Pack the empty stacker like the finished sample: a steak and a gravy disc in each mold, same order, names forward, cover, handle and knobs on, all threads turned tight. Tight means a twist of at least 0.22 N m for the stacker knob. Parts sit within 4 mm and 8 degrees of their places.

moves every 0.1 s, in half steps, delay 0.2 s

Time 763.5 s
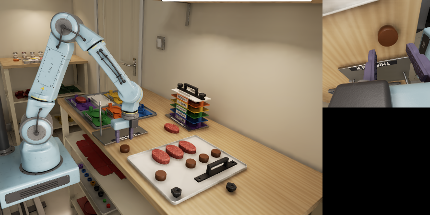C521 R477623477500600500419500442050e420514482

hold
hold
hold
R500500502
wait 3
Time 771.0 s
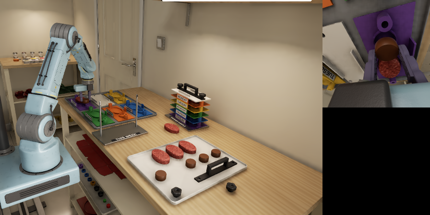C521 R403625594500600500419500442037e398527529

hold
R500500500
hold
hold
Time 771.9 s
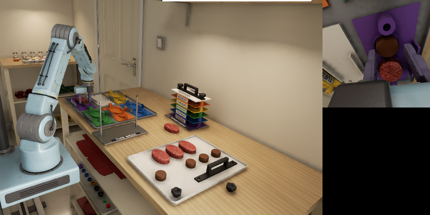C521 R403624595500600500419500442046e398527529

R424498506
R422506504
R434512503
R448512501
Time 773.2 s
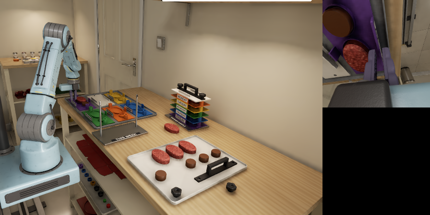C521 R382625596500600500419500441011e389527530

hold
hold
R500500500500500500489
hold
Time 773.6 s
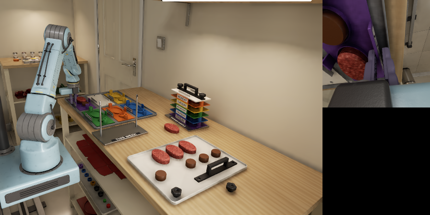C521 R381629595500600500419500441011e389528532

hold
hold
hold
hold
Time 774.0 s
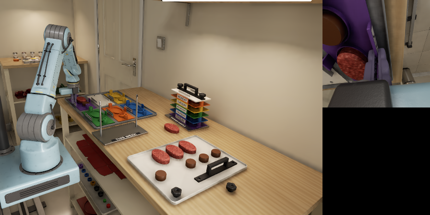C521 R381629595500600500419500441003e389528532

R500480500
R500460500
R500452500
R500458500
R500474500
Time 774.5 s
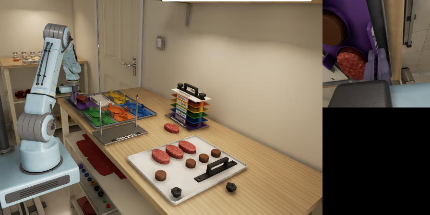C521 R381625595500600500419499441003e389527530

R500490500
hold
hold
R524484476502486500500
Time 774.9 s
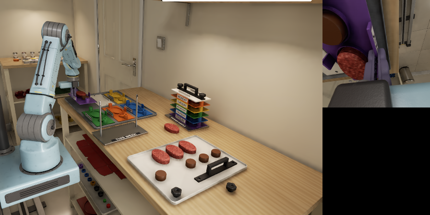C521 R381620595500600500419499441003e389525528

R549468449502474500500
R565454429502468500500
R565456427500466500500
R567454427500464498500
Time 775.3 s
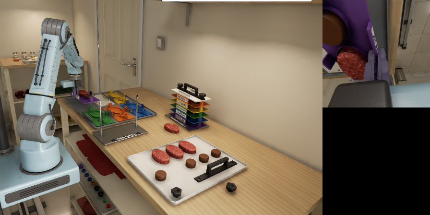C521 R388615588499600501427500431003e391521522

R569454427500464498500
R569454425500464500500
R571454425500464500500
R571454425500462500500
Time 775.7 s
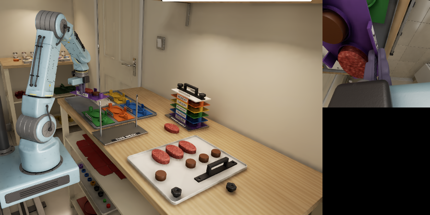C521 R403606572500600501448501414003e395514505

R569454427500462500500
R571452427500464498500
R569454427500464498500
R569454427500464500500
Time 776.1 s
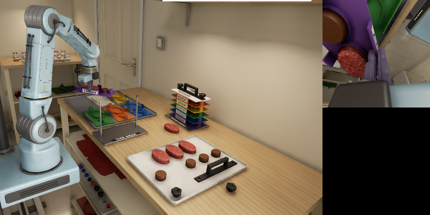C521 R418596556499600501474500403003e394509489

R571454425500464500500
R569454427500464500500
R571454427500464500500
R571458427500464500500
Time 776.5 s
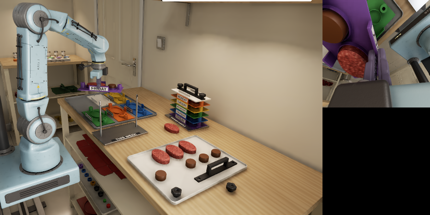C521 R433586540500600500502500400003e390508478

R571466425502464500500
R573478424502462498500
R573490424500462498500
R571502425500462500500
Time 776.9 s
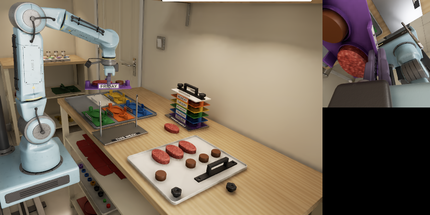C521 R448578524500600500529501404003e388507473

R569512427500464500500
R560522436502470500500
R546526453502476500500
R524518476
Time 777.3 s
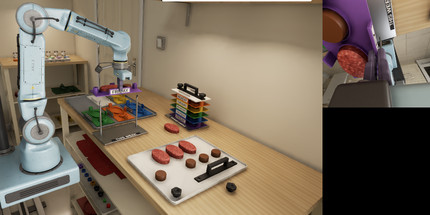C521 R464580507500600500554500416003e392508474

R507506493500496498500
hold
hold
R498498500500500502500
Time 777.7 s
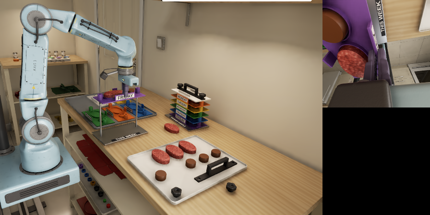C521 R468583503501600500561500421003e395508475

R498500500
R498502500500502502500
R498506500
R498508500500500502500
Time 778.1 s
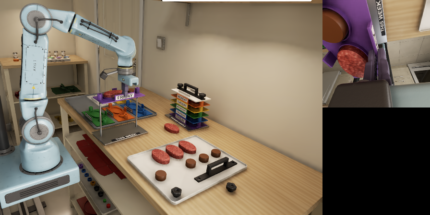C521 R468583503500600500561500421003e395508475

R500508500
R500506500
hold
R500500500
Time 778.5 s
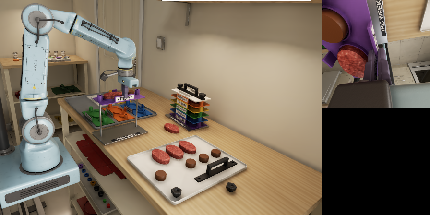C521 R468585503499600500561500420003e396508476

R500500500
hold
R500504500
R500532500
R500562500
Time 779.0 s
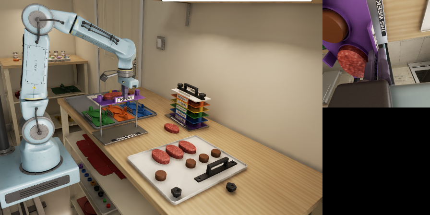C521 R468585503499600500561500420003e396508476

R500580500
R498590498
R498592500
R500588500
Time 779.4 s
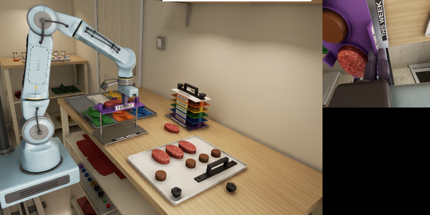C521 R468597503499600500561500420003e400509478

R500590500
R500582500
R498560500
R498536500500500500510
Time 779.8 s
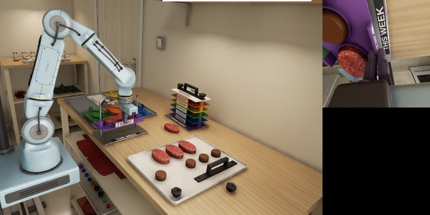C521 R468617503499600500561500420003e411512485

R498516498500500500506
hold
hold
hold
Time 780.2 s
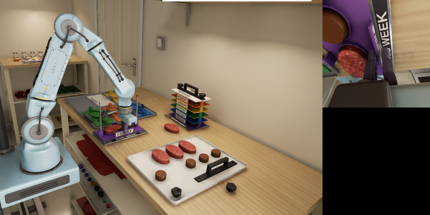C521 R468627503499600500561500421012e417514488

hold
R500498502
R498492504
R498464504
R502436502500498500500
